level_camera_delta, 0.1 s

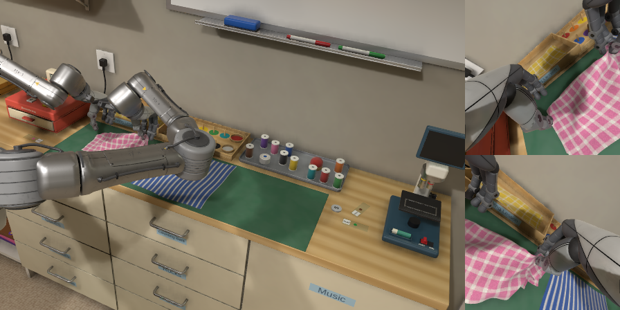R -246 786 1241, 3 100 6, 37 -7 93, 0, tips 18 48 132, 26 60 137, 6 57 135, -11 51 132. L -404 789 1311, -1 100 0, -51 -1 -86, 44, tips 14 -20 134, 25 -81 135, 6 -81 135, -12 -82 131. Base. Camera 851, 4 56 83, 100 -7 0

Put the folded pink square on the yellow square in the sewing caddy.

R500500500t503528485i495477490m500491495r500500500 L506506506500500499499t500500500i500500500m500500500r500500500 B500500500
